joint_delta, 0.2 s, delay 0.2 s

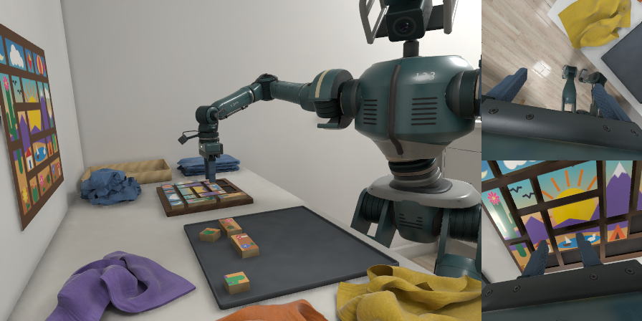R joints 60 111 -75 109 -85 73 28, 264 -555 71, 2 -2 -100, -49 -87 0, 47. L joints 135 58 -110 106 -62 103 -133, 394 282 296, 0 0 -100, 0 -100 0, 110. Torso joints 331. Base. Camera 1042 314 338, -72 -67 -18, -67 74 -6

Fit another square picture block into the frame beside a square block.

R489375572559433550688500 L499500500500500500500500 B500500500
